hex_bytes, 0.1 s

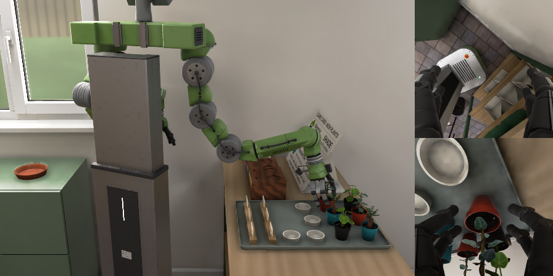R 457 743 1513, 30 94 -17, 51 0 86, 75, tips 19 -46 146, 18 45 146, -18 45 146, -18 -46 146. L -242 680 1981, 0 100 0, 81 0 59, 126, tips 18 74 147, 18 -74 147, -18 -74 147, -18 74 147. Base. Camera 797, 0 31 95, 100 1 0

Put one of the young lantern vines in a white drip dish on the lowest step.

800801805800800800673800800800800800800800800800800800800800800800800800800000800800800800800800800800800800800800800800800
